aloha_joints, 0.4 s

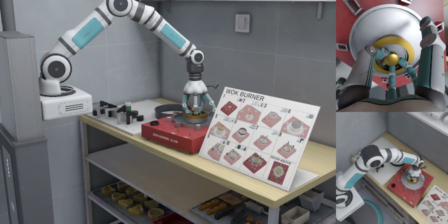R joints 15 41 89 -5 49 152, 635 -167 113, -1 -7 -100, -96 -29 3, 30, tips 0 -22 146, 90 -30 145, 14 19 146, -14 19 146, -89 -29 145. Torso joints 688. Base. Camera -443 -1584 626, 53 80 -28, 84 -55 -1
[0.255, 0.717, 1.554, -0.088, 0.863, 2.652, 0.19, 0.000, -0.022, 0.146, 0.090, -0.030, 0.145, 0.014, 0.019, 0.146, -0.014, 0.019, 0.146, -0.089, -0.029, 0.145, 0.688, 0.000, 0.000, 0.000]

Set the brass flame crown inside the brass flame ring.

[0.255, 0.719, 1.552, -0.089, 0.867, 2.653, 0.20, 0.000, -0.023, 0.146, 0.090, -0.029, 0.145, 0.015, 0.019, 0.147, -0.014, 0.020, 0.146, -0.090, -0.030, 0.145, 0.688, 0.000, 0.000, 0.000]
